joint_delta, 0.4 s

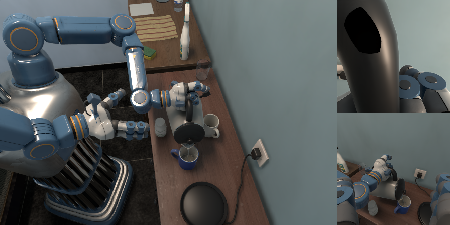R joints -9 22 -6 139 -46 -50 92, 473 -14 412, 68 69 -23, 71 -70 0, 115, tips 0 -72 116, 15 70 117, -15 70 117. L joints 44 87 57 104 160 87 -61, 651 196 292, 93 35 7, -14 19 97, 0, tips 0 20 119, 16 10 59, -15 9 58. Torso joints 319. Camera 660 -314 899, -14 55 -82, 97 25 0

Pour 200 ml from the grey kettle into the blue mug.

R501500499502500498498500 L496506519502516501452512t500500501i501467470m496466471 T501
